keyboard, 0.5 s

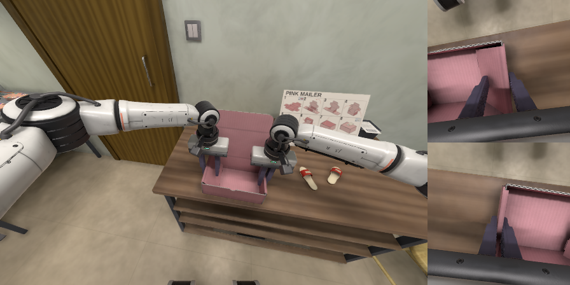R 188 487 301, 1 100 1, -98 1 19, 8. L -12 470 338, 3 100 -1, -98 4 19, 42. Base. Head 0 43. Camera 1207, 0 68 73, 100 0 0

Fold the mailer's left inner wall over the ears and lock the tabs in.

R> x1 L> a7 f5 w1 i2 j11 x6
